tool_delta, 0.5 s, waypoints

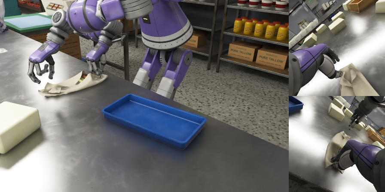R -202 451 1080, 0 100 0, -73 0 -69, 0, tips 15 37 125, 23 48 125, 8 47 125, -10 42 57. L -376 393 913, 0 100 0, 73 0 68, 35, tips 15 -22 124, 23 -71 125, 6 -72 125, -10 -40 66. Base. Camera 466, 0 46 89, 100 0 0

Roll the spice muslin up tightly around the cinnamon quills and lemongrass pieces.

R502503479500500500501t503522491i498492497m498491495r500501499 L500500500500500500501t500500500m500499500r500500500 B500501500
